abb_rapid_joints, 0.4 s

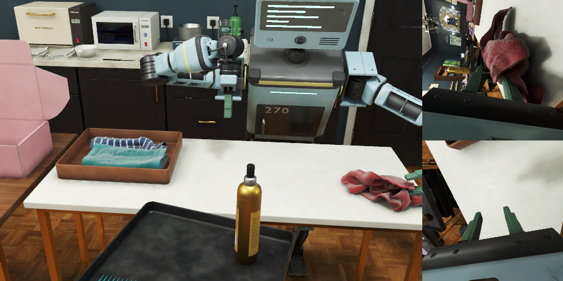R joints 144 52 -74 121 101 -105 -19, 458 -227 992, 27 0 -96, -96 1 -27, 45. L joints 101 53 -59 62 143 -81 6, 624 305 865, 10 -95 -30, -3 30 -95, 41. Torso joints 263. Base. Camera 1688 -160 1477, -90 -9 -43, -10 99 1
T_ROB_R: MoveAbsJ [143.8,52.0,-73.8,120.7,100.9,-104.6,-19.2], vmax, fine, tool0;
T_ROB_R: g_MoveTo 44.7;
T_ROB_L: MoveAbsJ [101.2,52.8,-58.6,62.5,143.4,-80.5,6.4], vmax, fine, tool0;
T_ROB_L: g_MoveTo 40.9;
Set_torso [263.2];
Set_base [0.0,0.0,0.0];

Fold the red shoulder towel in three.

T_ROB_L: MoveAbsJ [101.8,51.8,-58.7,60.7,143.1,-81.7,6.0], vmax, fine, tool0;
T_ROB_L: g_MoveTo 34.9;
Set_base [-0.1,-0.2,0.0];
